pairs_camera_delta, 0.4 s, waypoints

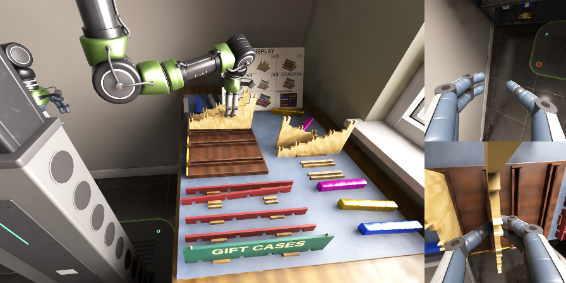R 65 -111 749, -4 84 53, 10 54 -84, 2, tips 0 -9 144, 12 10 146, -12 10 146. L -591 -101 763, 6 42 90, 10 90 -43, 36, tips 0 27 146, 12 -26 147, -12 -26 147. Base. Camera 523, 1 -77 -64

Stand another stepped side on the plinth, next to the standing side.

R: position x=+2 y=+5 z=+7 rotation rx=+0.7 ry=+0.5 rz=+0.2 grip=-2 thumb thumb_x=+0 thumb_y=+29 thumb_z=-17 index index_x=+0 index_y=-28 index_z=-16 middle middle_x=+0 middle_y=-28 middle_z=-16 | L: position x=+0 y=+0 z=+0 grip=+1 thumb thumb_x=+0 thumb_y=+0 thumb_z=+0 index index_x=+0 index_y=+0 index_z=+0 middle middle_x=+0 middle_y=+0 middle_z=+0
